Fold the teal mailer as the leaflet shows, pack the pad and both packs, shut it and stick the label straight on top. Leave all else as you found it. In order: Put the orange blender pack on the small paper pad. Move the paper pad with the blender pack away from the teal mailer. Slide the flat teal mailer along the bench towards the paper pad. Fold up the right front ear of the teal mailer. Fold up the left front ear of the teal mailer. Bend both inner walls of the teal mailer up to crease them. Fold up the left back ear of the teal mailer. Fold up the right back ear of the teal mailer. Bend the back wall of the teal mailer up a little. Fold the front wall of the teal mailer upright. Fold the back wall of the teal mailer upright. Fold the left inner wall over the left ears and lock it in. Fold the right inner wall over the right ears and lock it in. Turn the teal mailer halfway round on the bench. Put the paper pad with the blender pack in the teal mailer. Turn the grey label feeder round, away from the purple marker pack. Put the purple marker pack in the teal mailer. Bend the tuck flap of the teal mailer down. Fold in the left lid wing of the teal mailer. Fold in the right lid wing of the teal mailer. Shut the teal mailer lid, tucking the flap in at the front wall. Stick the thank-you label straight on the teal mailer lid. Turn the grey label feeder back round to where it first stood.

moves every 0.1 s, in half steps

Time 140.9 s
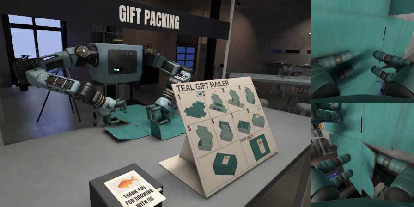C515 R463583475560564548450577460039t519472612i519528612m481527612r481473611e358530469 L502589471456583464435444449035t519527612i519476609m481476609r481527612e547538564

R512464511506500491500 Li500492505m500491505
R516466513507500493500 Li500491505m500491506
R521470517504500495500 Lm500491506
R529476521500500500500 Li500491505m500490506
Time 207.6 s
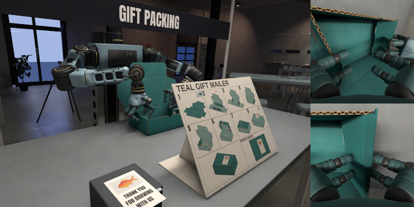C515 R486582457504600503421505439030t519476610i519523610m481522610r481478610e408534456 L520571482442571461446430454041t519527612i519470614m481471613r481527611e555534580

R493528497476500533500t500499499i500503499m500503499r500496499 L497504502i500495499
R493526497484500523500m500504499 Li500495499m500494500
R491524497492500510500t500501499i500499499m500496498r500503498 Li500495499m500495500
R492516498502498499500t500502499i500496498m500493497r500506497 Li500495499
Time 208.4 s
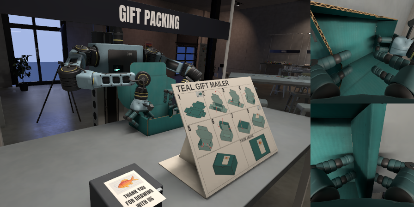C515 R484588456493600495421491439027t519478608i519521608m481518607r481481607e411535457 L519571482442571461446430454038t519527612i519473612m481472612r481527611e555534580

R493506497504500495500t500503499i500497499m500496499r500505499 Lm500495500
R493502497500500500500t500503499i500496499m500496499r500505499
Rt500503499i500496499m500496499r500506499
R496502498t500503499i500496498m500496498r500506498
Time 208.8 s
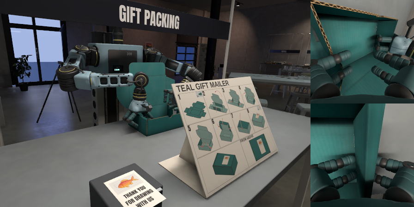C515 R484589455495600496421493439019t519481607i519517607m481514607r481484607e410535457 L519571482442571460446430454038t519527612i519473611m481473611r481527611e555534580

Rt500503499i500496498m500495498r500507497
Rr500507497 Li500494501
R497502499t500502499i500497499m500494497r500507497 Lm500494501
Rt500502499r500508497
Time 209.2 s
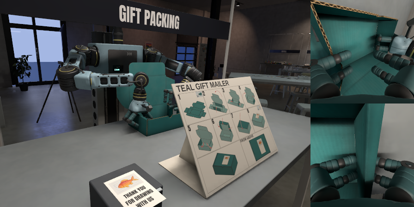C515 R484589455494600496421493439014t519484607i519514606m481513606r481485607e410535457 L519571482442571460446430454038t519527612i519473611m481473611r481527611e555534580

Ri500496498r500508496
Rt500502498m500494496r500508496 Li500494501
Rt500502498m500493496r500508495
Ri500496497r500508495
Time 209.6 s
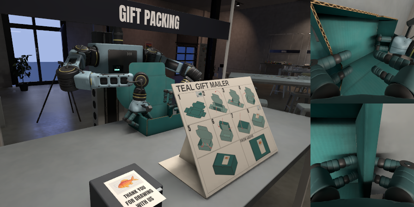C515 R483589455494600496421493439011t519485606i519513605m481511606r481487606e410535457 L519571482442571461446430454038t519527612i519473611m481473611r481527611e555534580

Rt500503498i500496497m500493495r500509495 Lm500493501
Ri500496497m500493495r500509495 Li500494501
Rt500503497i500496497m500493495r500509494
Ri500496497m500493495
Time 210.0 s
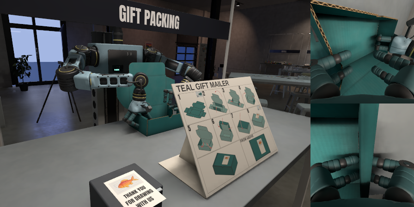C515 R483589455494600496421493439008t519487606i519511604m481510605r481489606e410535457 L519571482442571461446430454038t519527612i519473611m481473611r481527611e555534580

Ri500496497m500493495r500508494
Rt500502497i500495497m500492495r500509494
Rm500492494r500509493 Li500494501
Rt500503497i500494496r500510493
Rt500503496m500491493r500510492
Rt500503496i500494495r500511492
Rt500503496m500490492r500511491
Ri500493495r500512491
Rt500504495i500493494r500512490
Ri500492494m500489491r500513490
Rr500513489
Rt500504495i500492493m500488490
Ri500491493r500514488 Lm500494501
Rt500505494i500491492m500488489
Rr500515487
Ri500490492m500487489
R499500503t500504495i500492493m500488490r500514488
R502506503t500502497i500495496m500492493r500510492
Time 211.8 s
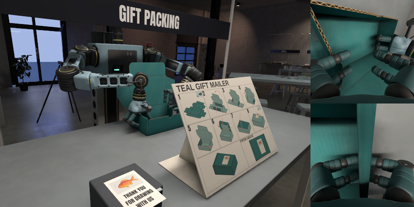C515 R483589455495600496421494439004t519489606i519509604m481508605r481489605e410535457 L519571482442571461446430454039t519527612i519473612m481473612r481527611e555534580

R502510503t500500498i500498498m500495496r500508494
R502514503t500498499i500500499m500496497r500506496
R502520503t500498500i500501501m500498499r500504498
R499524503t500498500i500502502m500498500r500503499 Li500495500
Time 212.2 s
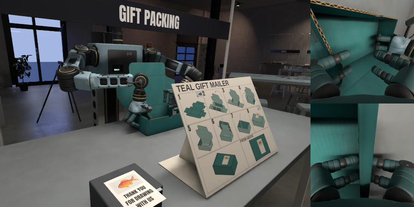C515 R484590455495600496421494439008t519486606i519511603m481510604r481490604e410536457 L519571482442571461446430454039t519527612i519472612m481472612r481527611e555534580

R499528503m500499501r500502500
R498530501t500499500i500501501r500501502
R498526501t500499500r500500502
Rt500499500i500501501m500499501
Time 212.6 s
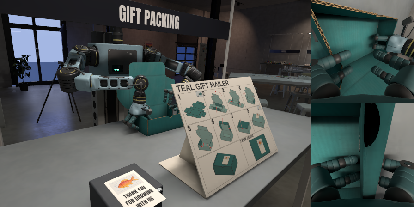C515 R484592455495600496421494439012t519485606i519513605m481511605r481490604e410537458 L519571482442571460446430454039t519527612i519472612m481473612r481527611e555534580

R498520501 Li500495500
hold
hold
hold
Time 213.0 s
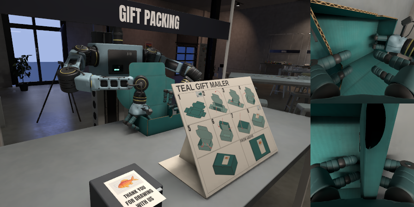C515 R484593455495600496421494439013t519484607i519514606m481512605r481489605e410537458 L519571482442571461446430454039t519527612i519473612m481473612r481527611e555534580

hold
hold
hold
hold
hold
hold
hold
hold
hold
hold
hold
hold
hold
Li500496500
hold
hold
hold
hold
hold
hold
hold
hold
hold
hold
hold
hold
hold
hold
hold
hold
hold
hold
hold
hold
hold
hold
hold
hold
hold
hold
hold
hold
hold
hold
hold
Lm500495501
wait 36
Li500496501
hold
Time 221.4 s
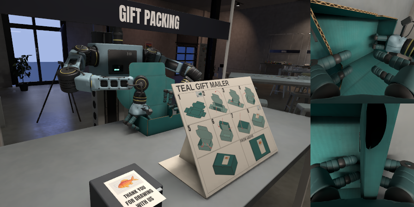C515 R484593455495600496421494439013t519484607i519514606m481512606r481489605e410537458 L519571482442571460446430454038t519527612i519473612m481473612r481527611e555534580

hold
hold
L500504500i500496500
hold
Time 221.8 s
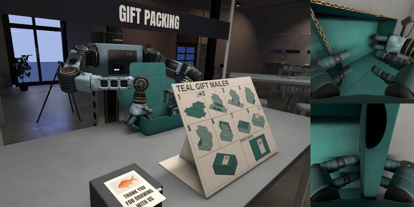C515 R484593455495600496421494439013t519484607i519514606m481512606r481489605e410537458 L519571482442571460446430454039t519527612i519472612m481473612r481527611e555534580

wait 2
R498508501t500499500i500501500m500499500r500499501
R498498501t500497501i500504502m500504502r500495502 Li500496500
R498484501t500491503i500510504m500512504r500487504
R498472501t500494502i500508503m500511503r500489503
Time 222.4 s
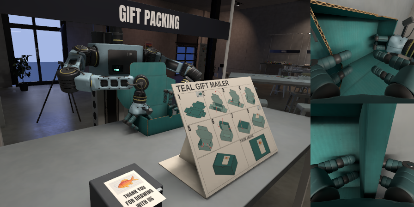C515 R484592455495600496421494439020t519481608i519517608m481515607r481485607e410537458 L519571482442571461446430454038t519527612i519473611m481472612r481527611e555534580

R498456501t500492504i500510504m500512504r500488504
R499442503r500492503 Li500495501
R502420503502500496500e501466490
R508402509506500494500
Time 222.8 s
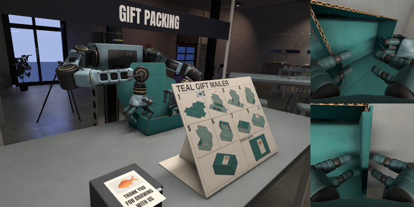C515 R484583456495600496421494439037t519473612i519526611m481526611r481474611e410533457 L519571482442571460446430454038t519527612i519473611m481472612r481527611e555534580

R525406519509500489500
R541424533512500485500
R548454540512500485500 Li500495501m500496500
R547476538509500489500
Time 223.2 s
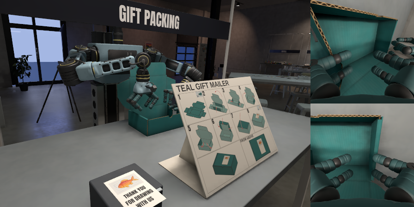C515 R491568461504600503421505439038t519473612i519527611m481527611r481473611e413529456 L519571482442571460446430454038t519527612i519473611m481472612r481527611e555534580

R532492526 Li500495502
hold
R503500505
hold
hold
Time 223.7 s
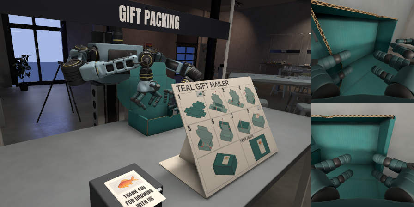C515 R494568463505600504421507439038t519473612i519527611m481527611r481473611e416529457 L519571482442571460446430454039t519527612i519472612m481472612r481527611e555534580

R510512508501500497500
R522526514502500496500 L501502502
R533554521502502496500 L507492507
R538576525504502495500 L520482515500500500500i500496501
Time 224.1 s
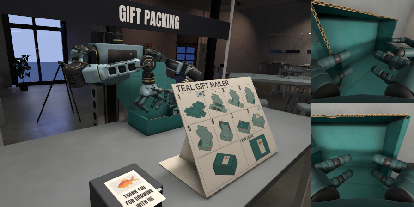C515 R498573466507600506421509439038t519473612i519527611m481527611r481473611e418531458 L520570482442571460446430454040t519527612i519471613m481472612r481527611e555534580

R532592522 L544470533499500498500m500497500
R521592517e510534515 L570466550498502494500i500500499m500499500
R509580510 L592474568497502492500i500501499m500500499e515476562
R504564507 L606490578497502492500e513476569
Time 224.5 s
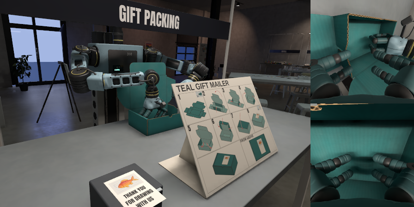C515 R502587468508599507421510440038t519473612i519527611m481527611r481473611e421537461 L530566489444572460444431455039t519527612i519472612m481472612r481527611e557531588

R499542503 L611510582498500494500i500501499
R499528503 L609528583499500496500
L602542583502502496500
Ri500502502 L594548579
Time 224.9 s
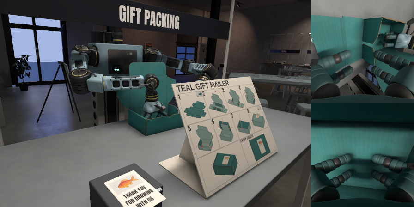C515 R502592468508600506421510440036t519473612i519525609m481525609r481473611e421539461 L551570505446574459441432455038t519527612i519473612m481473611r481527611e558529599

Rm500503503 L576542562
Ri500503503 L555532545502500499500
Ri500504504 L531518525
Rm500504504
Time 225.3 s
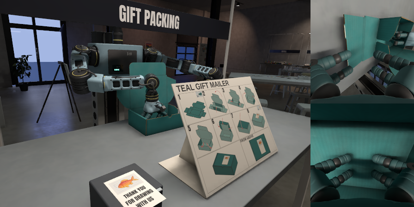C515 R502592468508600506421509440036t519473612i519525610m481525610r481473611e421539461 L560575512446574460441433455038t519527612i519473612m481473611r481527611e558530604

R499512503i500504504
Ri500505504m500505504
Rm500505505
Ri500505505 L499502498501500497500
Rm500505505 L499516496504502495500
Ri500505505m500505505 L500532493506504491500
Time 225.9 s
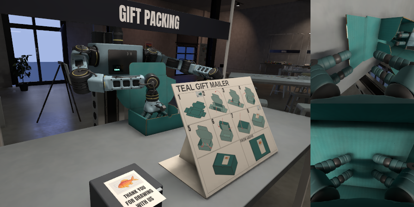C515 R502591468507600505421509439037t519473612i519526611m481526611r481473611e422538461 L560576513447575460440434455038t519527612i519473611m481473611r481527611e558530604

L499552488508504487500
Ri500505504m500505504 L499562488509504484500
L497554488507504488500
Ri500506504m500506504 L493536490504502492500
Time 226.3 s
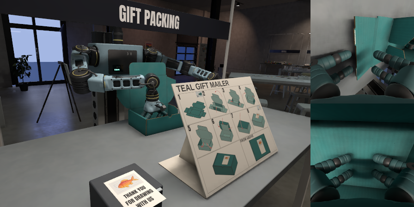C515 R502591468507600505421509440037t519473612i519527611m481527611r481473611e422538461 L560586511451580466434440454038t519527612i519473611m481473611r481527611e557532600

L487516487
L477506484
Rm500506505 L472500480498500501500
L469496480498500504500
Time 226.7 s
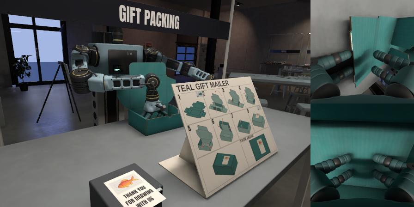C515 R502591468507600505421509439038t519473612i519527611m481527611r481473611e422538461 L558588509452581466433442453038t519527612i519473611m481473611r481527611e557533598

L473484482492500510500
L478468486488500518500e501496502
L485454488486500522500
Ri500506504 L485446488486500522500m500499501
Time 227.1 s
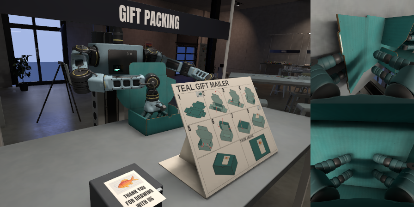C515 R502591468507600505421509439038t519473612i519527612m481527611r481473611e422538461 L554583506446575462439434457038t519527612i519473611m481473611r481527611e557533598

L482444488486500519500
L478442486486500519500
L472440480488500515500
L467438476492500513500
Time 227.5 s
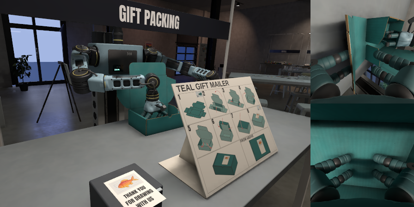C515 R502591468507600505421509439038t519473612i519527612m481527612r481473611e422538461 L550574504438565456446424462038t519527612i519473612m481472612r481527611e557533599

L462442472494500509500
L458448470
L450454466494500509500m500501499
L445456462492500513500
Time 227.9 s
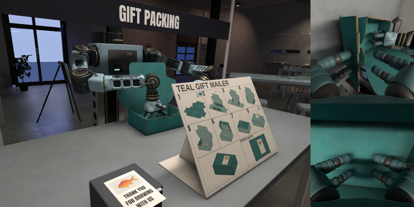C515 R502591468507600505421509439038t519473612i519527612m481527612r481473611e422538461 L544564499436561454450421465038t519527612i519473612m481472612r481527611e558532597

L444462460486500522500
L448470463482500524500
L450482466480500528500
L455492470480500528500
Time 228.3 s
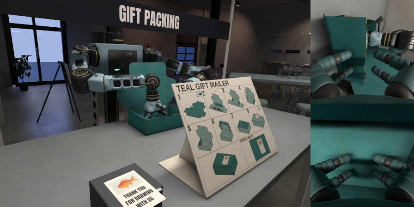C515 R502591468507600505421509439038t519473612i519527612m481527612r481473611e422538461 L535558492428548450461412473038t519527612i519473611m481473611r481527611e557535594

L462504472486500522500
Ri500506504 L468512478492500510500m500499501
L473514482502500496500i500499501
L477514484508500487500e504486485
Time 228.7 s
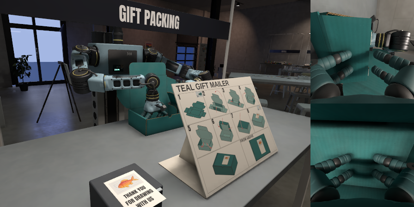C515 R502591468507600505421509439038t519473612i519527612m481527612r481473611e422538461 L529559489425539447468408478038t519527612i519473611m481473611r481527611e555539592

L477514484514500478500
L476514482520500472500
L475516481524500464500
L472518480528500459500
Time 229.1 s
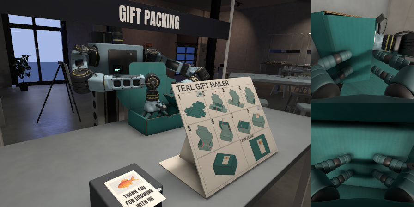C515 R502591468507600505421509439038t519473612i519527612m481527612r481473611e422538461 L525562486432555452455416469038t519527612i519473611m481473611r481527611e557534588

L472522480530500455500i500499501m500499501
L472528480534500453500
L473532482535498452500
Rm500506504 L477534484534498450500m500498501
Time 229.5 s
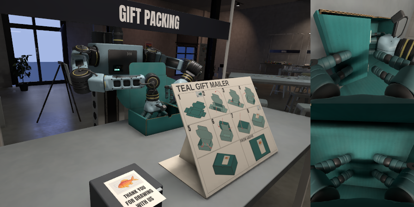C515 R502591469507600505421509439038t519473612i519527612m481527612r481473611e422538461 L522566483449579465435438455038t519527612i519473611m481473611r481527611e556528578

L482534488532500454500i500498501
L486532490528500459500
L490528492524500467500
L494520494515500476500
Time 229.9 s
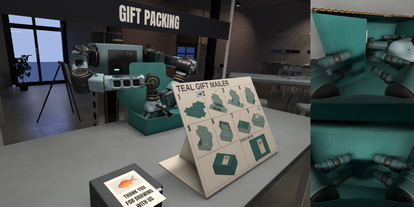C515 R502591469507600505421509439038t519473612i519527612m481527612r481473611e422538461 L520572482471594480423465446038t519527612i519473611m481473611r481527611e553523567

Ri500506503 L495500496501500497500
L499482498485500520500
L505464504472500541500e523518559
L516454513466500550500
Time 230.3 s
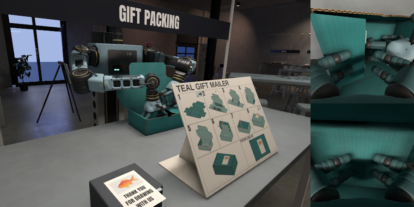C515 R502591468507600505421509439038t519473612i519527612m481527612r481473611e422538461 L519570482466591476425459448039t519527612i519472612m481473612r481527611e554524569

L535450523466500550500
L551450533468500546500m500499501
L567462546470500542500
L580474555474500540500
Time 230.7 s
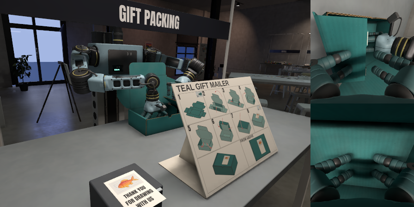C515 R502591468507600505421509439038t519473612i519527612m481527612r481473611e422538461 L526561486444573460440431459039t519527612i519472612m481472612r481527611e558528584

L594492564474500537500i500500499
L603504571477500535500
L597518569476500533500m500500499
L582532558478500532500m500501499
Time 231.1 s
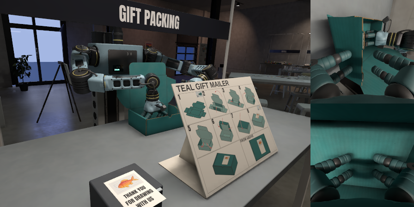C515 R502591469507600505421509439038t519473612i519527612m481527612r481473611e422538461 L542561498431553451456415469038t519527612i519473611m481472613r481527611e558532597

L560548542482500527500
L537560526487500521500
L510560508493500512500e492524491
L491550494496500505500
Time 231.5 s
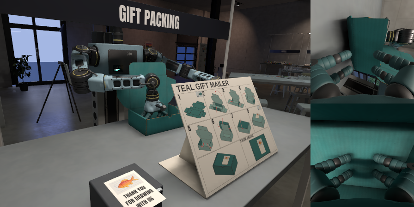C515 R502591469507600505421509439038t519473612i519527612m481527612r481473611e422538461 L550569503424539447468408478038t519527612i519473611m481473612r481527611e556538599

L486530490
hold
hold
hold
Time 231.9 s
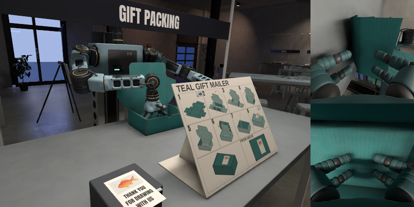C515 R502591469507600505421509439038t519473612i519527612m481527612r481473611e422538461 L548573502424538447469407478038t519527612i519473611m481473612r481527611e555539598

L499500498
L496500498t500501501i500499501m500499501r500501501
L488504493
L477504487t500503503i500496503m500497503r500503503
L465498477
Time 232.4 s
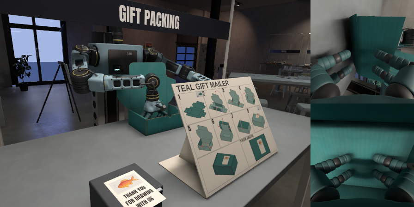C515 R502591469507600505421509439038t519473612i519527612m481527612r481473611e422538461 L547574501424538447469407478041t519529613i519472612m481471613r481528613e555539598

L455488470500498500500t500504503i500495503m500496503r500505503
L447484464502498499500t500503502i500497502
L440486458502498496500t500504502i500497502m500497502r500503502
L438492455506500494500t500503502
